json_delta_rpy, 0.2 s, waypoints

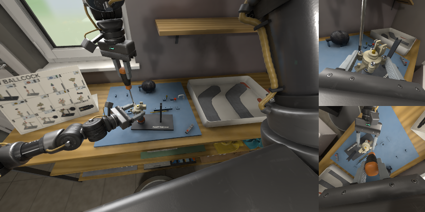R 518 8 1157, 0 0 -100, 61 79 -1, 28. L 488 -10 966, 46 -86 -22, -88 -47 0, 72. Base. Head -16 50. Camera 124 -21 1398, 62 -18 -76, -28 -96 0

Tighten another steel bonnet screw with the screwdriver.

{"right": {"position": {"x": 0.4, "y": -0.1, "z": -0.4}, "rotation": {"roll": 0.1, "pitch": 0.0, "yaw": 3.2}, "grip": 0.00}, "left": {"position": {"x": -0.1, "y": 0.5, "z": -0.6}, "rotation": {"roll": 0.5, "pitch": 0.2, "yaw": 0.2}, "grip": 0.56}, "head": {"pan": 0.6, "tilt": 0.0}}
